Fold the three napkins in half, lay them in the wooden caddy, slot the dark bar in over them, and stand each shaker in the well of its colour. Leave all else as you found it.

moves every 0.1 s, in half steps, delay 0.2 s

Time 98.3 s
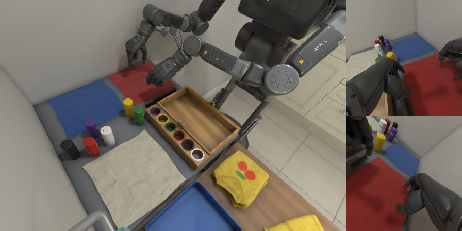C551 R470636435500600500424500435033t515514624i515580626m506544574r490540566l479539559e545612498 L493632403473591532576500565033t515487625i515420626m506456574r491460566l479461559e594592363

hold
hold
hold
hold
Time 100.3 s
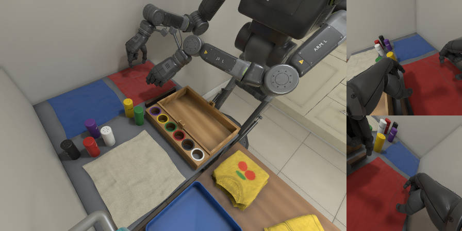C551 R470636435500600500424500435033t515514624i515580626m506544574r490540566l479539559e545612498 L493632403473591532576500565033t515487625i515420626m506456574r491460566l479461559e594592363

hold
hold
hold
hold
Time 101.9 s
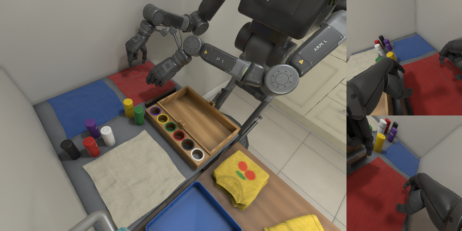C551 R470636435500600500424500435033t515514624i515580626m506544574r490540566l479539559e545612498 L493632403473591532576500565033t515487625i515420626m506456574r491460566l479461559e594592363

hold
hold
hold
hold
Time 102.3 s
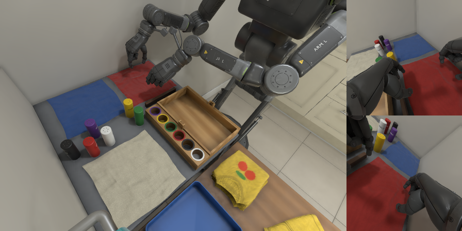C551 R470636435500600500424500435033t515514624i515580626m506544574r490540566l479539559e545612498 L493632403473591532576500565033t515487625i515420626m506456574r491460566l479461559e594592363

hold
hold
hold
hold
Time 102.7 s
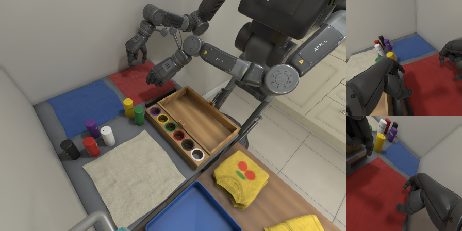C551 R470636435500600500424500435033t515514624i515580626m506544574r490540566l479539559e545612498 L493632403473591532576500565033t515487625i515420626m506456574r491460566l479461559e594592363

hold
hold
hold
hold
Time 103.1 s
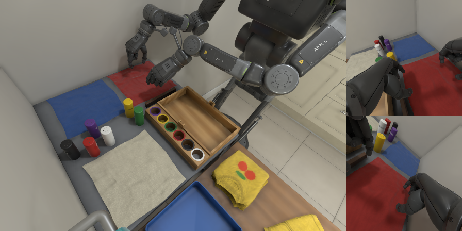C551 R470636435500600500424500435033t515514624i515580626m506544574r490540566l479539559e545612498 L493632403473591532576500565033t515487625i515420626m506456574r491460566l479461559e594592363

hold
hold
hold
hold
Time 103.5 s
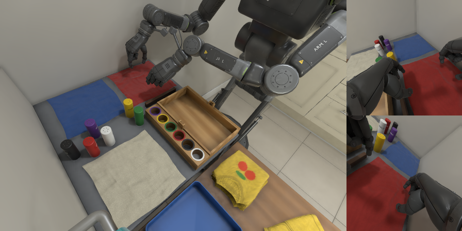C551 R470636435500600500424500435033t515514624i515580626m506544574r490540566l479539559e545612498 L493632403473591532576500565033t515487625i515420626m506456574r491460566l479461559e594592363

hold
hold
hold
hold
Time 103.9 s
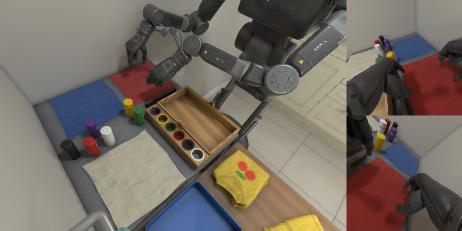C551 R470636435500600500424500435033t515514624i515580626m506544574r490540566l479539559e545612498 L493632403473591532576500565033t515487625i515420626m506456574r491460566l479461559e594592363

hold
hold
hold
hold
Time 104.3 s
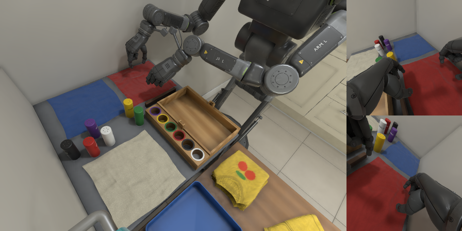C551 R470636435500600500424500435033t515514624i515580626m506544574r490540566l479539559e545612498 L493632403473591532576500565033t515487625i515420626m506456574r491460566l479461559e594592363

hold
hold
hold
R501502503 L500504504e496496502
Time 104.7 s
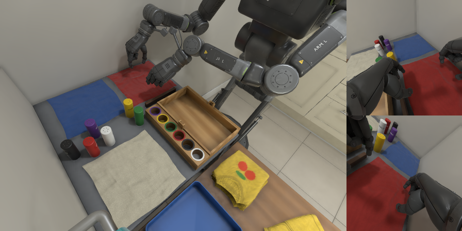C551 R470636435500600500424500435033t515514624i515580626m506544574r490540566l479539559e545612498 L493632403473591532576500565033t515487625i515420626m506456574r491460566l479461559e594592363

R498506503 L497510508502500501500e492494502
R496512507 L494516513e490492505
R494516506 L493520515503500502500e488494507
R493520507 L492526516e487490509
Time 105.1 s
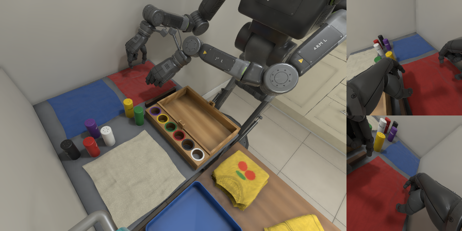C551 R470637435500600500424500435033t515514624i515580626m506544574r490540566l479539559e545612499 L493634404473591533576500565033t515487625i515420626m506456574r491460566l479461559e594591363

R494522506 L493530515502500504500e484488506
R494524506500500500500 L493532515e483486508
R496526507 L494534513e484488511
R496526507 L495532511502500501500e488496516
